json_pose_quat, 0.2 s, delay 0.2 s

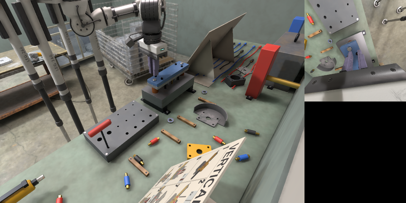R 660 -63 1012, 0 0 -100, -91 41 0, 15. Base. Camera 966 -597 1343, -41 67 -62, 87 48 -5
{"arm": {"position": [0.660, -0.063, 1.012], "rotation": [0.001, -0.542, 0.840, 0.000], "gripper": 0.015}, "base": [0.000, 0.000, 0.000]}

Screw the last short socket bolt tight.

{"arm": {"position": [0.658, -0.163, 1.028], "rotation": [0.001, -0.567, 0.823, 0.001], "gripper": 0.034}}
